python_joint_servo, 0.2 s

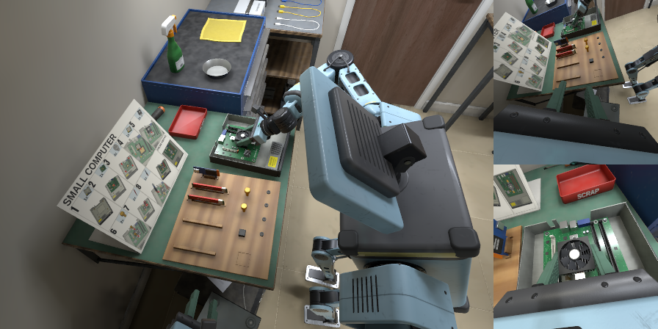R joints 132 71 -116 133 -146 62 83, 527 -322 56, 75 -5 -66, -6 -100 0, 54. L joints -32 102 77 100 -36 73 -93, 477 318 247, 15 -80 -58, -87 17 -46, 36. Torso joints 379. Base. Camera 366 412 911, 11 -57 -81, -98 -20 0
right.servo_j([2.309, 1.246, -2.033, 2.313, -2.548, 1.089, 1.443])
right.gripper.move(0.054)
left.servo_j([-0.563, 1.782, 1.345, 1.748, -0.633, 1.271, -1.615])
left.gripper.move(0.036)
torso.move(0.379)
base.move(0.000, 0.000, 0.000)

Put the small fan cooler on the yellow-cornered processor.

right.servo_j([2.291, 1.243, -2.035, 2.309, -2.570, 1.084, 1.456])
right.gripper.move(0.046)
